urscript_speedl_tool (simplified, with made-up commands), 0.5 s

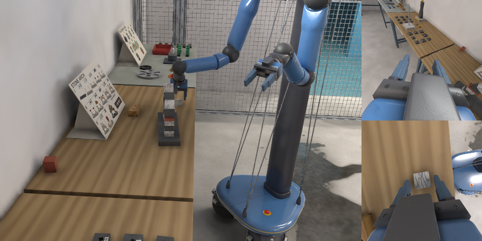R 11 747 1877, 1 91 42, 100 0 -2, 62. L 289 430 1231, -60 37 -71, -77 0 64, 62. Base. Camera 796, 1 43 90, 100 -3 0

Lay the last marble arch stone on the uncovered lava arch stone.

right: speedl(in_tool([-0.018, 0.001, 0.039, 0.00, 0.00, -0.01]), a=5)
right: rq_move(173)
left: speedl(in_tool([0.000, 0.000, 0.000, 0.00, 0.00, 0.00]), a=5)
left: rq_move(86)
set_base([0.000, 0.000, 0.000])
